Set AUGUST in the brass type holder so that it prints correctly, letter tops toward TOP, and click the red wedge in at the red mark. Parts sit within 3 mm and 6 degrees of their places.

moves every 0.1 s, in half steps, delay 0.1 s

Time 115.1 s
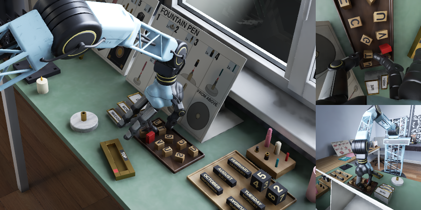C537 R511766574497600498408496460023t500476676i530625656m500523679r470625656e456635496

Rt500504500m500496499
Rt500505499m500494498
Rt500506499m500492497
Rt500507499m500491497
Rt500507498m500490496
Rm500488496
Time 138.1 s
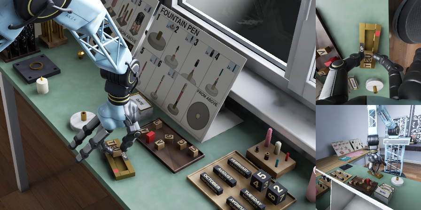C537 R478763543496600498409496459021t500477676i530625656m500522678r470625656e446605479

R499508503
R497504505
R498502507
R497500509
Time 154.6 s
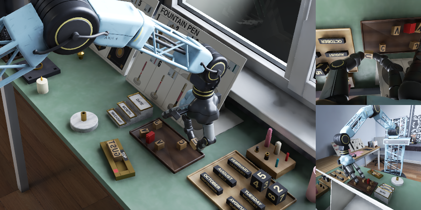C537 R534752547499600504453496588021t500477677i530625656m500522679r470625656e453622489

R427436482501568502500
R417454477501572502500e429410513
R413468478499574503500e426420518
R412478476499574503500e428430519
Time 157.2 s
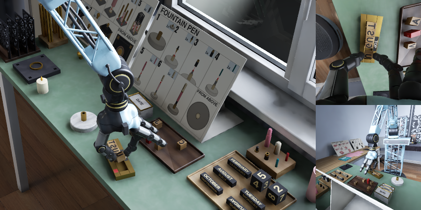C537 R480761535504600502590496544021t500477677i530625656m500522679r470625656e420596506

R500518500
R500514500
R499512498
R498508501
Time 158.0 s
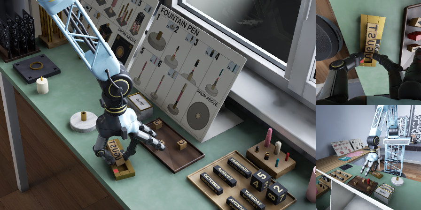C537 R479765536504600502590496543023t500476676i530625656m500522679r470625656e421598508

R499500504t500505497m500497499
Rt500505498m500495498
Rt500505498m500492497
R500500500
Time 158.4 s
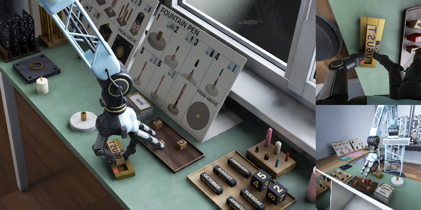C537 R479765536504600502590496543022t500478675i530625656m500523679r470625656e421598508

hold
hold
Rt500500501m500499500
Rt500501500m500500501
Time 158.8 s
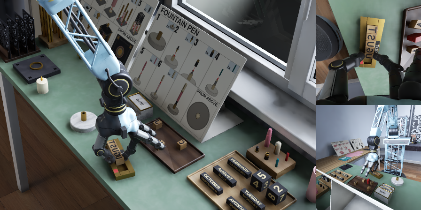C537 R479765536504600502590496543022t500477675i530625656m500523679r470625656e421598508

Rt500499500m500501500
hold
Rt500499499m500501499
R500496500t500499500
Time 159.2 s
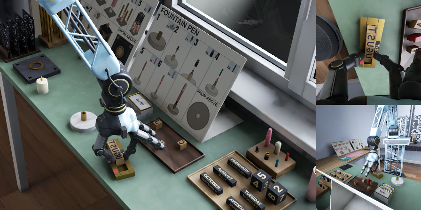C537 R479765536504600502590496543025t500476675i530625656m500524679r470625656e421598508

R500486500t500497500m500503500
R503470503
R515446514500504500500t500497501m500502500
R531430530500510500500
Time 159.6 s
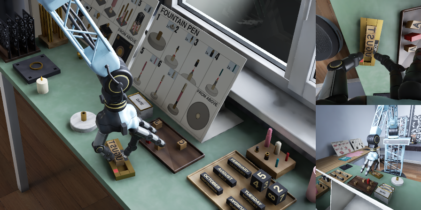C537 R480759537504600502590496543030t500474675i530625656m500527679r470625656e418595507

R548428556500518500500t500498500
R556440580500522500500
R555464604500524500500t500499500
R548484613500524500500
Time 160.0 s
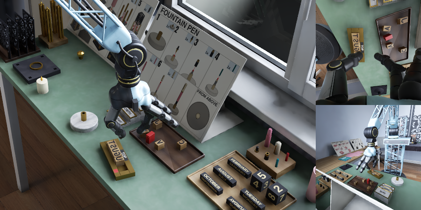C537 R490747552504600502595496529032t500472676i530625656m500527679r470625656e415597513

R538512597500520500500
R531532576500514500500
R524550547
R518554528501502497500e516548528
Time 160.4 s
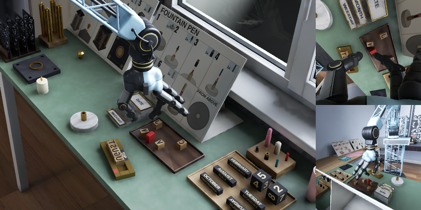C537 R497752568503600500598497519032t500472676i530625656m500527679r470625656e417610523

R509546510e511534520
R503532503
hold
hold
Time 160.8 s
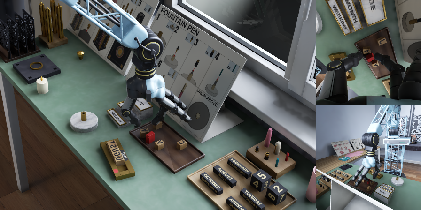C537 R498759570504600501598496519032t500472676i530625656m500527679r470625656e419615526

R499500498
hold
hold
R500504500500498500500
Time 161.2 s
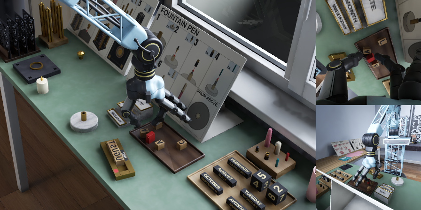C537 R498759570504600501598496519032t500472676i530625656m500527679r470625656e419615526

R498508501
R498516501500496500500
R496518499
R497520499
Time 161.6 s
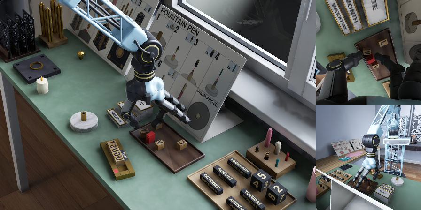C537 R498762570504600501598496521032t500472676i530625656m500527679r470625656e420616526

R498516501
R500512500
R502506499
R504506501
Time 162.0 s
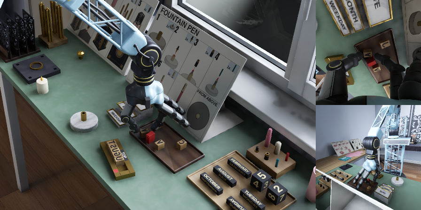C537 R498764570504600501598496521032t500472676i530625656m500527679r470625656e421617527

R509508501
R509510503
R509508501
R505504503
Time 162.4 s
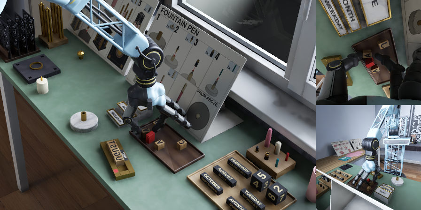C537 R499766570504600501598496521032t500472676i530625656m500527679r470625656e422620527

R503502501
hold
hold
hold
Rt500506500m500493499
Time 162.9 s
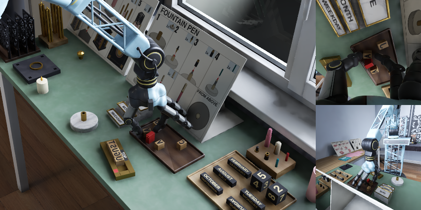C537 R500766570504600501598496521032t500472676i530625656m500527679r470625656e422620527

hold
Rm500495500
Rm500497500
Rt500504500m500496500
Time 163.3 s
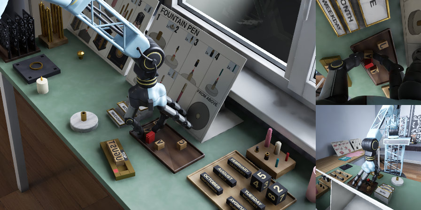C537 R500766570504600501598496521023t500476676i530625656m500522679r470625656e422620527

Rt500505500m500494499
Rm500492498
Rt500506499m500491498
Rt500506498m500490497
Rt500506497m500488496
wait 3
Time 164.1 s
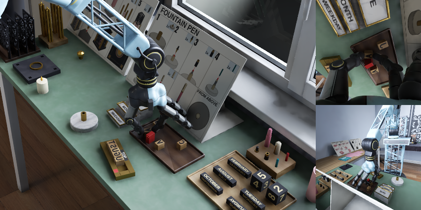C537 R500766570504600501598496521021t500477676i530625656m500521679r470625656e422620527

R500488500
R500476500500498500500
R500462500500490500500
R499458498500478500500
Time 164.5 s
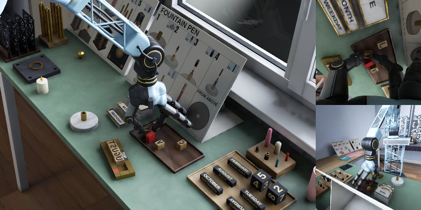C537 R500763570504600501597495522021t500477676i530625656m500521679r470625656e421617526

R501448496500462500500
R499442492500446500500
R498440488499436503500
R494446483499430503500
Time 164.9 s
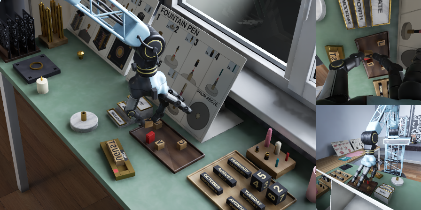C537 R499753569504600502587495550021t500477676i530625656m500521679r470625656e422609518

R492452477500428500500
R491458473500428500500
R487466468499428503500
R486474465499428503500
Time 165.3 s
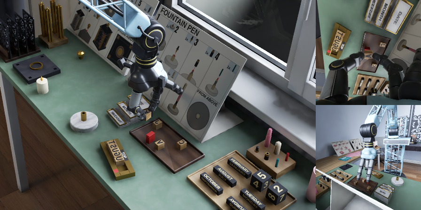C537 R498744565503600504551495586021t500477676i530625656m500521679r470625656e424601508

R486480463501428502500
R485482461500428500500
R483486461500428500500e510476453
R481490462498428501500
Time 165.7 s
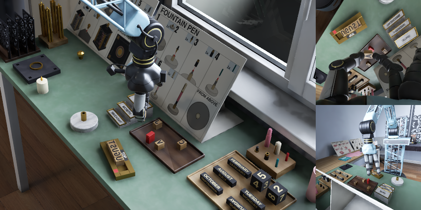C537 R495740557501600504503496600021t500477676i530625656m500521679r470625656e427595497

R484490463499428503500
R483494461499428503500
R483496461501428502500
R480498460500428500500
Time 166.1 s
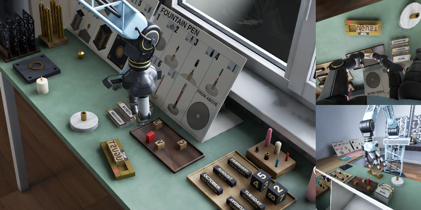C537 R491738550498600503453496588021t500477676i530625656m500521679r470625656e429592487

R482498459500428500500
R482502459501428502500
R480504458501430502500
R480510460500430500500
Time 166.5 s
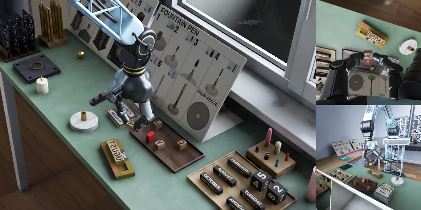C537 R487738542497600503416496554021t500477676i530625656m500521679r470625656e432589477

R480516460498428501500
R481526462498428501500
R485538467501430502500
R488548477501434502500
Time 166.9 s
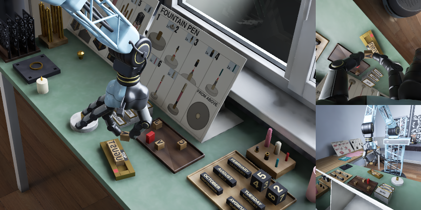C537 R483742534496600500400496507021t500477676i530625656m500521679r470625656e436590470

R494550487500444500500
R497550492500456500500e527528504
R497544497500470500500
R499540498500482500500
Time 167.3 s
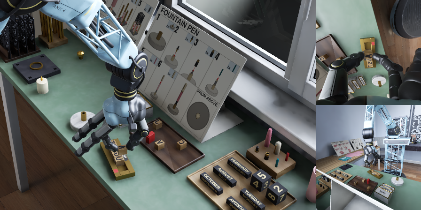C537 R482752531496600499405496470021t500477676i530625656m500521679r470625656e442596469

R500534500500492500500
R500526500
R500514500
hold
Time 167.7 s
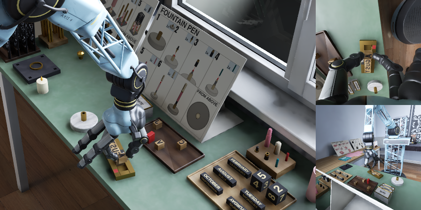C537 R482758531496600499407496464021t500477676i530625656m500521679r470625656e445600471

hold
hold
R500500500
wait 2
R499504498500498500500
R501508496500496500500
R501512496
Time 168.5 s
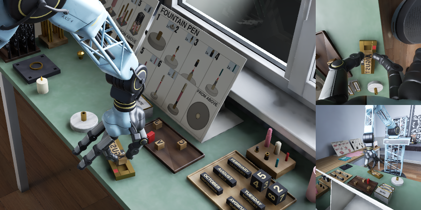C537 R482759531496600499407496464021t500477676i530625656m500521679r470625656e445600471

R501514497
R500516500
R500516500
R500514500
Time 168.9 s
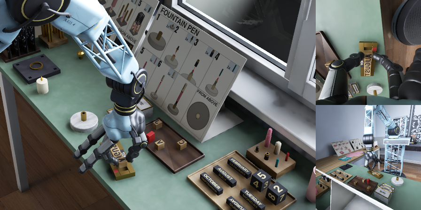C537 R482762530496600499407496463021t500477676i530625656m500521679r470625656e446602471

R498512501
R499508503
R497504503
R498500507
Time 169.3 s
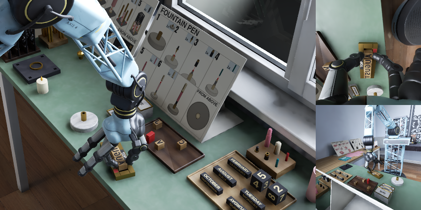C537 R482764531496600499407496463021t500477676i530625656m500521679r470625656e447603472

R496500508
R496500508
R497500505
hold
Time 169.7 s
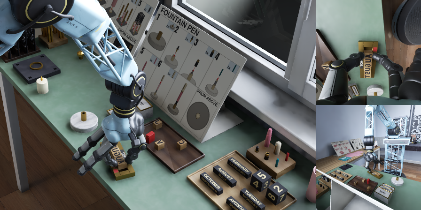C537 R482764532496600499407496463021t500477676i530625656m500521679r470625656e447603473

hold
hold
R499498503
R497500505
hold
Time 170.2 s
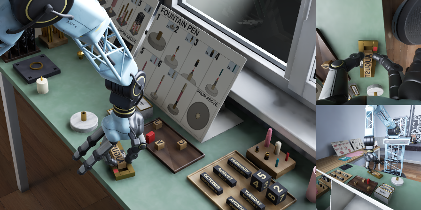C537 R482764532496600499407496463021t500477676i530625656m500521679r470625656e447603474

R499500503
hold
hold
hold
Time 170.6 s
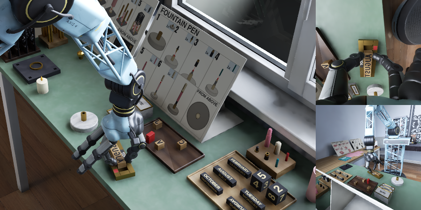C537 R481764533496600499407496463021t500477676i530625656m500521679r470625656e447603474

Rt500501500m500499500
Rt500499500m500499500
Rm500501500
hold
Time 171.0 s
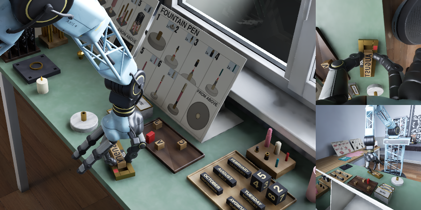C537 R481764533496600499407496463023t500476676i530625656m500522679r470625656e447603474

Rt500499500m500501500
R500498500
R500486500t500495499m500505499
R503472501m500504499
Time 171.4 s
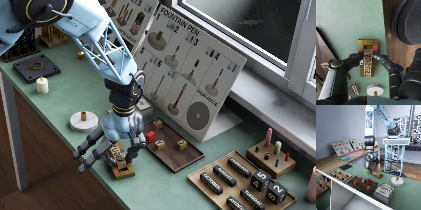C537 R481764533496600499407496463026t500475676i530625656m500524679r470625656e446603474

R508454510t500497500
R513446519500498500500m500501500
R523444530500494500500
R533450542500488500500m500499500
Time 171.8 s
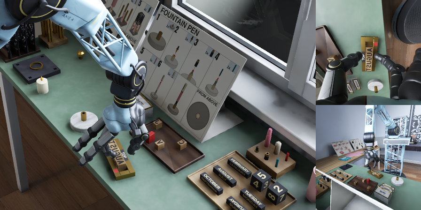C537 R483755536496600499408496462033t500471676i530625656m500527678r470625656e444599472

R548454562500478500500
R561458581500470500500
R562470587500468500500
R556490580500472500500
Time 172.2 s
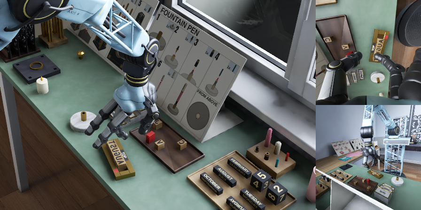C537 R493745549496600498415496448032t500471676i530625656m500526678r470625656e447605475

R542512564499482498500
R529528549499490498500
R518546534
R513556525
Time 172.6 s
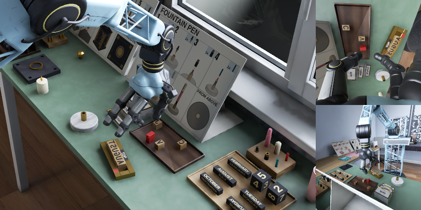C537 R501748561496600497422495438032t500471676i530625656m500526678r470625656e452616483

R507548515
R500530506
R498514501
hold
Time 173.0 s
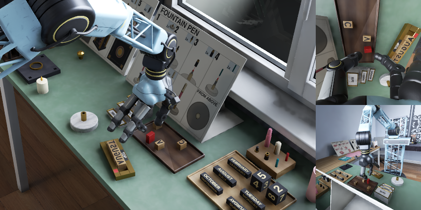C537 R502756564497600497422496438032t500471676i530625656m500526678r470625656e454621485

hold
hold
R503506497500498500500
R505514496
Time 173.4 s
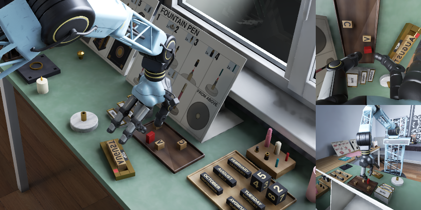C537 R502757564497600497422496438032t500471676i530625656m500526678r470625656e454621485

R506522498500498500500
R504526499
R502526499
R502522499
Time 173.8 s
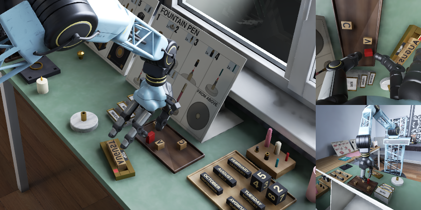C537 R503762563497600497423496437032t500471676i530625656m500526678r470625656e456624486

R500516500
R498510501
hold
R500500500
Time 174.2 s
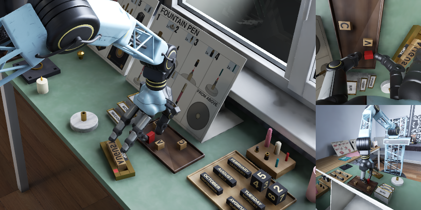C537 R503764563497600497423496437032t500471676i530625656m500526678r470625656e456626487

hold
hold
Rt500506500m500494500
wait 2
Rt500504500
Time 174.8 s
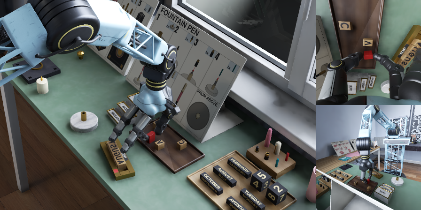C537 R503765563497600497423496437024t500475676i530625656m500522678r470625656e456626487

Rt500505499m500496499
Rt500507499m500494499
Rt500507498m500493498
Rt500507498m500491497
